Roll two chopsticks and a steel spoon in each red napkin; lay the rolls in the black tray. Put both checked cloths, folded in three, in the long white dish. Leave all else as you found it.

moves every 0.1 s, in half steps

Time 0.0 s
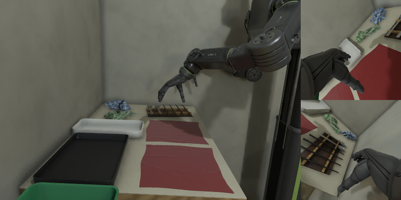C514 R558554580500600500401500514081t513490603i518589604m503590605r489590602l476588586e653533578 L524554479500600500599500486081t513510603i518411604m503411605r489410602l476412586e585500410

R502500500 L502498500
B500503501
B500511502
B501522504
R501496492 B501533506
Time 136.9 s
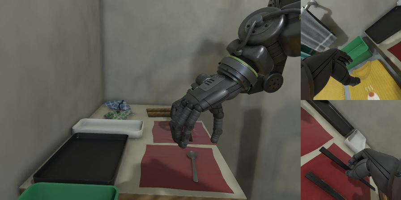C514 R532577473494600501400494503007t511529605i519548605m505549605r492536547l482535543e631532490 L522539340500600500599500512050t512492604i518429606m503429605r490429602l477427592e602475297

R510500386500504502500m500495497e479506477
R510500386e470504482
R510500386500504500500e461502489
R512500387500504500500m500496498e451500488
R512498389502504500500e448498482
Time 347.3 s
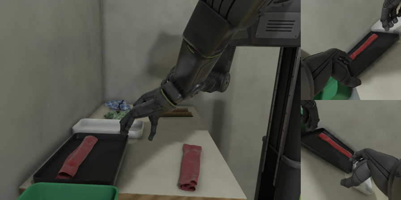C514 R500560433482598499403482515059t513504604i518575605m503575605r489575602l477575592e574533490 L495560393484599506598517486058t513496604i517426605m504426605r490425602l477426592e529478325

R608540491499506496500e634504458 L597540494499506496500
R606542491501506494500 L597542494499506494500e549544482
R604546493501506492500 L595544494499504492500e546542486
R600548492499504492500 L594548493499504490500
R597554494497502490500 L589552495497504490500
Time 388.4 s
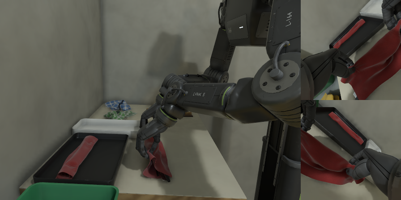C514 R502578442508600497400508504005t512534602i517551605m503551604r489547602l477549592e575533498 L501578402508600503600492494000t514462602i518451605m504452604r489456602l477454592e557515334

R497510506 L499512506
R497510506 L499512506500500498500
R497512508500500498500 L497512506
R499512508 L497512508
R499512508 L499510508
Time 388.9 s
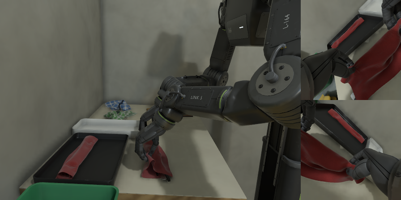C514 R501581443509600497401509505005t512534602i517551605m503552604r489547602l477549592e574532498 L501581403509600503599491494000t514462602i518451605m504452604r489456602l477454592e557516336

R499512506 L499512506500500498500
R497512506 L499512506
R497512506498500498500 L497512506
R497512506 L497512506
R499512506 L497512506
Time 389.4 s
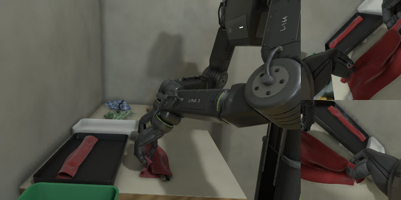C514 R500584444510599496401511505005t512534602i517551605m503552604r489547602l477549592e574532498 L500584404510599503599490494000t513462602i518451605m504452604r489456602l477454592e556517338

R499512506 L499512506
R499510506 L499512506
R499510506 L499510506
R499510506 L499508506
R500506504
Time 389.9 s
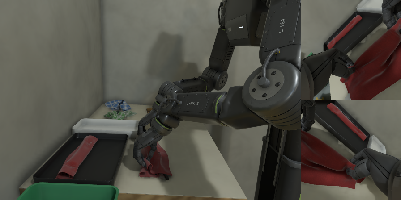C514 R500587445510599496401511505005t512534602i517551605m503552605r489547602l477549592e574532498 L499586405510599503599490494000t513462602i518451605m504452604r489456602l477454592e556518340

hold
hold
hold
R502498500500500502500t501507498 Lr500499500
R502498500501500504500t501501500i500498499m500499500r500503500l500502500 L502498500500500502500t500500499i500503499m500499500r500497500l500497500
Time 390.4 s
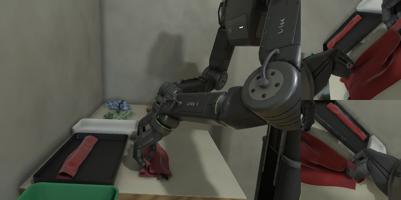C514 R500587445510599496401510505005t512534602i517551605m503552605r489547602l477549592e574532498 L499587405510599503599490494000t513462602i518451605m504452604r489456602l477454592e556519340

R502498500501500506500t501493501i500503500m500503500r500507500l500507500 L502498500500500504500t499511502i500496500m500494501r500492500l500492500
R504498500501500506500t500491502m500502501 L502498500499500506500i500497500m500496501l500494500e499498496
R504498500501500506500t500486502i500509501m500507501r500508500l500508500 L502498500499500506500t499516503i500491501m500492501r500489500l500492500
R504498502501500506500t500493501i500503500m500502500r500503500l500504500 L502498500499500506500t500507501i500496500m500498500r500496500l500496500
R502498500499500506500t500492500i500507500m500507500r500507500l500507500 L502496500499500506500t500509500i500493500m500493500r500493500l500491500
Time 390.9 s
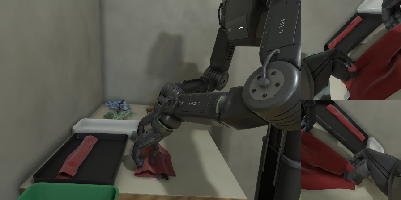C514 R500586445506600497400506505023t513521605i517557605m503557605r489556602l477558592e575533498 L499586405506600503600494494019t512477605i518445605m504445605r489444602l477444592e556518339

R502498502499500506500r500506500l500506500 Lt500507500i500494500m500494500r500494500l500492500
L504498500500500504500t500506500r500494500
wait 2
Li500499500
hold
R502498500
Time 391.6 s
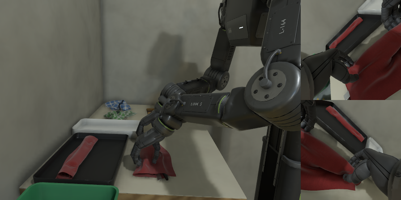C514 R500586445503600497400504505032t512517604i517561605m503562605r489562602l477564592e576533499 L499586405504600503600496494032t512483604i518438605m504439605r489438602l477437592e557519339

hold
hold
R502488500500498502500t500497500i500503500m500502500r500502500l500503500 L502494502t500502500i500498500m500497500r500497500l500497500
R502476500500494504500e496496516 L502488502
R504460500500490504500m500502500r500502500l500502500e495494524 L502482502502500502500i500498500r500498500
R504452500499486506500 L502476502501500504500
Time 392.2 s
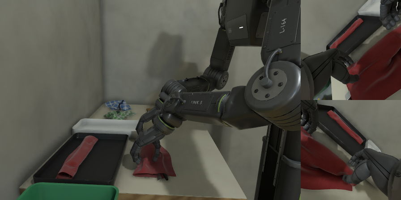C514 R500582445502600496400502501037t512515604i517564605m503564605r489564602l477566592e575532501 L499584405504600503600497494036t512485604i518436605m504436605r489435602l477434592e557518339

R504458500501478506500 L502470500501498504500
R504470500501470508500 L502464500501498504500
R506482501501464508500 L502458498501500506500
R506486503501460506500 L504454499501502506500
R508488503501458506500 L505454491501506506500
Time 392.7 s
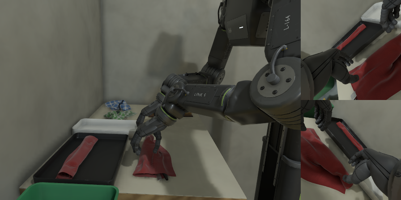C514 R500576445497600498403497477037t512515604i517564605m503564605r489564602l477566592e574530508 L499576405500600504600501494037t512485604i518436605m504436605r489435602l477434592e558517336

R509490505501458506500 L508456483501510506500
R509490505501456506500 L509460477501512506500
R509492505501456506500 L512462471501514506500
R509494505503456506500 L512468467501516506500
R511494505503456504500 L512472465501518504500
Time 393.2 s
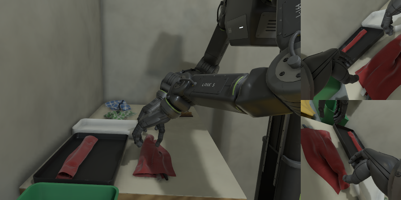C514 R502575446493600498415493447037t512515604i517564605m503564605r489564602l477566592e570525519 L501568399496600505599505484037t512485604i518436605m504436605r489435602l477434592e559510328

R511494507503456504500 L512478465500520504500
R511494507503458504500 L514482465500520502500
R513496508503458504500 L514484465500518502500
R513496508504456502500 L514486465502518502500
R513498510504456502500e455458537 L512488465502518502500
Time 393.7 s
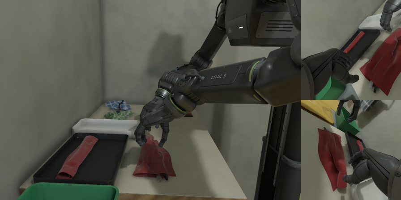C514 R504574447490600498434492425037t512515604i517564605m503564605r489564602l477566592e563518527 L503565392495600506596507472037t512485604i518436605m504436605r489435602l477434592e562500319

R513498510504456502500 L512490465500518502500
R515498510506456503500 L512490465500518502500
R515496512506458503500 L512492465500520502500
R515496512506458503500 L512494465500520502500
R515498510506458503500 L512494465500518500500
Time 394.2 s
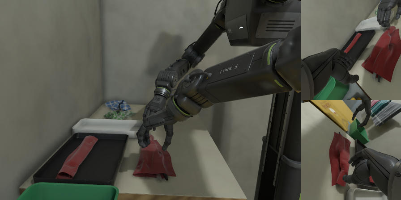C514 R507574449488599499464495407037t512515604i517564605m503564605r489564602l477566592e555510533 L506563384494600507590509458037t512485604i518436605m504436605r489435602l477434592e564491313

R515498510508458503500 L512494467500516500500
R513498510508462503500 L512496469500516500500
R513498508506468501500 L511498473500514500500
R511500507504472500500 L509498479500512500500
R509500505504478500500 L506498483500510500500
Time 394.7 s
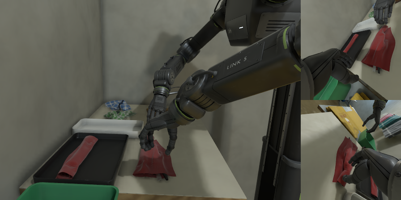C514 R509574451486599500489499401037t512515604i517564605m503564605r489564602l477566592e548504535 L507563378495600508585508448037t512485604i518436605m504436605r489435602l477434592e565483309

R507498505504484500500 L505498489
R506498503 L505498493500504502500
hold
hold
L502500502500500500500
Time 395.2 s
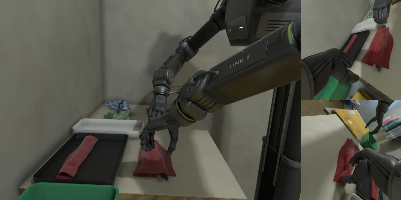C514 R509574451486599501494500400037t512515604i517564605m503564605r489564602l477566592e547502535 L508562377494600508584509446037t512485604i518436605m504436605r489435602l477434592e566481308

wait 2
L502498500
hold
R502500500498498500500 L503498504500504500500
L505500507500506500500
R500502500 L507500511500508500500
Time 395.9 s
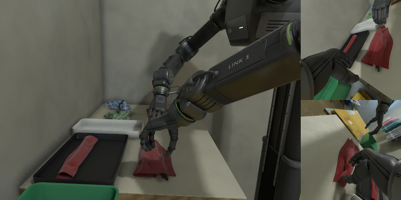C514 R509574451486599501495500400037t512515604i517564605m503564605r489564602l477566592e546502535 L508562377495600508583509445037t512485604i518436605m504436605r489435602l477434592e565481308

R500502500500496498500 L508500513498510500500
R498502500 L508502515498514500500
R498502500500494498500 L510502517498516498500
R498504500 L512506520498520498500
R498506500498494498500 L511506522498520500500
